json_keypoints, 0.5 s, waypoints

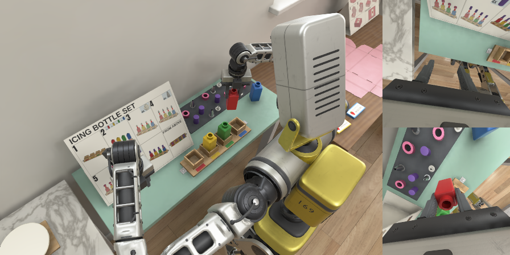R 397 -179 159, 0 -1 -100, -68 -73 1, 42. L 320 370 193, 1 0 -100, -5 -100 -1, 57. Base. Camera -37 497 947, 43 -43 -79, -70 -71 0
{"right": {"points": [397.0, -178.3, 279.4, 417.7, -156.8, 159.1, 375.6, -201.9, 159.6]}, "left": {"points": [319.4, 369.1, 313.3, 318.6, 331.0, 193.1, 322.2, 408.3, 193.5]}, "base": [0.0, 0.0, 0.000]}

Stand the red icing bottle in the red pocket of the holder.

{"right": {"points": [374.9, 2.0, 326.8, 382.3, 25.9, 206.6, 367.7, -23.8, 207.0]}, "left": {"points": [319.2, 369.3, 313.3, 318.5, 331.2, 193.2, 322.1, 408.4, 193.5]}}
